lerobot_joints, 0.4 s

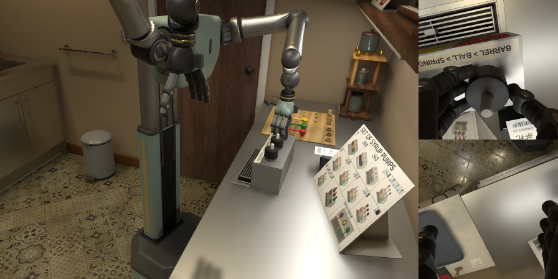R joints -10 140 6 94 -76 48 18, 449 -500 1321, 0 0 -100, 0 100 0, 126, tips 0 -75 145, 23 74 147, 0 74 147, -23 74 147. L joints 107 28 -120 110 -64 6 77, 481 138 1017, -1 0 -100, 4 100 0, 47, tips 0 32 145, 23 -24 146, 0 -33 147, -23 -25 146. Torso joints 856. Base. Camera 974 -1141 1626, -51 74 -44, 82 58 3
{"right_j1.pos": -9.8, "right_j2.pos": 139.8, "right_j3.pos": 5.5, "right_j4.pos": 94.1, "right_j5.pos": -75.8, "right_j6.pos": 48.0, "right_j7.pos": 17.6, "right_grip.pos": 100, "right_thumb_x.pos": 0.0, "right_thumb_y.pos": -75.3, "right_thumb_z.pos": 145.1, "right_index_x.pos": 23.0, "right_index_y.pos": 73.6, "right_index_z.pos": 146.7, "right_middle_x.pos": 0.0, "right_middle_y.pos": 73.6, "right_middle_z.pos": 146.7, "right_ring_x.pos": -23.0, "right_ring_y.pos": 73.6, "right_ring_z.pos": 146.7, "left_j1.pos": 106.5, "left_j2.pos": 28.5, "left_j3.pos": -120.3, "left_j4.pos": 110.2, "left_j5.pos": -64.1, "left_j6.pos": 6.4, "left_j7.pos": 76.9, "left_grip.pos": 37, "left_thumb_x.pos": 0.0, "left_thumb_y.pos": 31.7, "left_thumb_z.pos": 144.8, "left_index_x.pos": 23.0, "left_index_y.pos": -23.6, "left_index_z.pos": 145.8, "left_middle_x.pos": 0.0, "left_middle_y.pos": -32.6, "left_middle_z.pos": 146.7, "left_ring_x.pos": -23.0, "left_ring_y.pos": -25.3, "left_ring_z.pos": 145.8, "t1.pos": 856.3, "forward.pos": 0.0, "left.pos": 0.0, "turn_left.pos": 0.0}

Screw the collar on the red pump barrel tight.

{"right_j1.pos": -9.8, "right_j2.pos": 139.7, "right_j3.pos": 5.5, "right_j4.pos": 94.2, "right_j5.pos": -75.8, "right_j6.pos": 47.9, "right_j7.pos": 17.7, "right_grip.pos": 100, "right_thumb_x.pos": 0.0, "right_thumb_y.pos": -75.3, "right_thumb_z.pos": 145.1, "right_index_x.pos": 23.0, "right_index_y.pos": 73.6, "right_index_z.pos": 146.8, "right_middle_x.pos": 0.0, "right_middle_y.pos": 73.6, "right_middle_z.pos": 146.8, "right_ring_x.pos": -23.0, "right_ring_y.pos": 73.6, "right_ring_z.pos": 146.8, "left_j1.pos": 110.6, "left_j2.pos": 26.1, "left_j3.pos": -126.1, "left_j4.pos": 110.8, "left_j5.pos": -58.7, "left_j6.pos": 8.3, "left_j7.pos": 29.5, "left_grip.pos": 25, "left_thumb_x.pos": 0.0, "left_thumb_y.pos": 19.1, "left_thumb_z.pos": 142.0, "left_index_x.pos": 23.0, "left_index_y.pos": -21.2, "left_index_z.pos": 145.1, "left_middle_x.pos": 0.0, "left_middle_y.pos": -21.7, "left_middle_z.pos": 144.7, "left_ring_x.pos": -23.0, "left_ring_y.pos": -21.7, "left_ring_z.pos": 144.9, "t1.pos": 856.9, "forward.pos": 0.0, "left.pos": 0.0, "turn_left.pos": 0.0}
